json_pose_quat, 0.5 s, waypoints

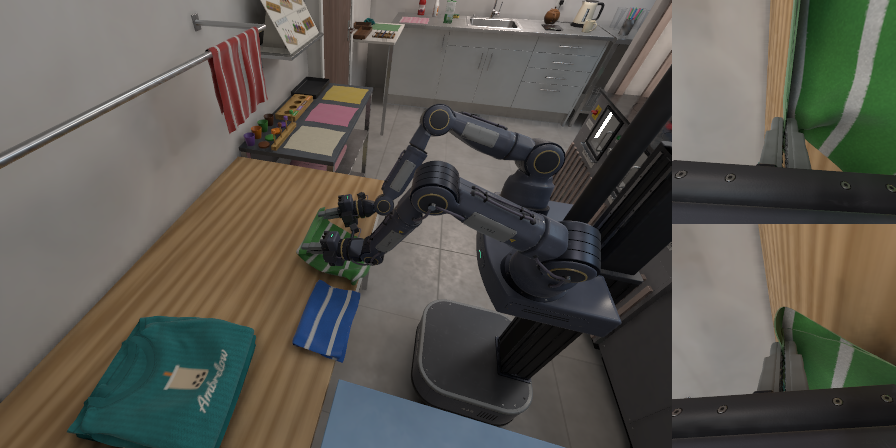R 711 15 905, 93 24 -26, -27 0 -96, 3. L 709 177 905, 96 0 -27, -27 0 -96, 3. Base. Camera 427 784 1650, 21 -69 -69, -96 -29 0
{"right": {"position": [0.711, 0.015, 0.905], "rotation": [0.492, -0.613, 0.506, -0.356], "gripper": 0.003}, "left": {"position": [0.709, 0.177, 0.905], "rotation": [0.426, -0.564, 0.563, -0.428], "gripper": 0.003}, "base": [0.000, 0.000, 0.000]}

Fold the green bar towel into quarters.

{"right": {"position": [0.727, 0.015, 0.903], "rotation": [0.491, -0.613, 0.506, -0.356], "gripper": 0.000}, "left": {"position": [0.723, 0.177, 0.903], "rotation": [0.426, -0.565, 0.563, -0.427], "gripper": 0.000}}
